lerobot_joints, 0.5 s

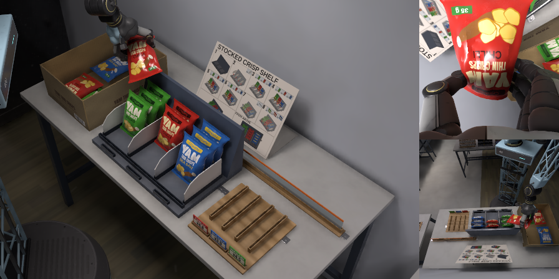R joints -55 51 -15 123 -12 -21 -114, 549 414 272, 39 26 -88, -92 14 -37, 76, tips 0 -51 176, 30 49 178, 0 49 178, -30 49 178. Torso joints 872. Base. Camera 553 -1256 1472, 11 69 -72, 99 -16 0
{"j1.pos": -55.2, "j2.pos": 51.0, "j3.pos": -14.9, "j4.pos": 122.9, "j5.pos": -12.3, "j6.pos": -20.8, "j7.pos": -113.6, "grip.pos": 50, "thumb_x.pos": 0.0, "thumb_y.pos": -50.5, "thumb_z.pos": 176.1, "index_x.pos": 30.3, "index_y.pos": 48.9, "index_z.pos": 178.0, "middle_x.pos": 0.0, "middle_y.pos": 48.9, "middle_z.pos": 177.8, "ring_x.pos": -30.3, "ring_y.pos": 49.5, "ring_z.pos": 177.6, "t1.pos": 871.5, "forward.pos": 0.0, "left.pos": 0.0, "turn_left.pos": 0.0}

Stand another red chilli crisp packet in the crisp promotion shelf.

{"j1.pos": -47.1, "j2.pos": 55.9, "j3.pos": -15.4, "j4.pos": 137.2, "j5.pos": -2.9, "j6.pos": -59.2, "j7.pos": -112.3, "grip.pos": 48, "thumb_x.pos": 0.0, "thumb_y.pos": -49.0, "thumb_z.pos": 176.6, "index_x.pos": 30.3, "index_y.pos": 46.9, "index_z.pos": 177.9, "middle_x.pos": 0.0, "middle_y.pos": 47.0, "middle_z.pos": 177.8, "ring_x.pos": -30.3, "ring_y.pos": 49.4, "ring_z.pos": 177.7, "t1.pos": 871.4, "forward.pos": -0.2, "left.pos": 0.0, "turn_left.pos": 0.0}
